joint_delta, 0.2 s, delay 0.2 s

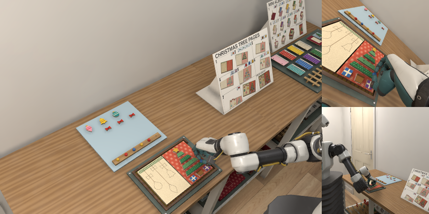R joints -27 36 129 -1 -81 68, 300 -387 38, -3 3 -100, 71 -70 -4, 2, tips 18 34 106, 19 57 108, 7 44 66, -10 42 59, -21 41 53. Torso joints 365. Base. Camera 502 309 1008, -1 -71 -71, -99 -7 9

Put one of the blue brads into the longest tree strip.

R510478492490500482498t500502499i501497498m500500500r500500500l500500500 B500500500
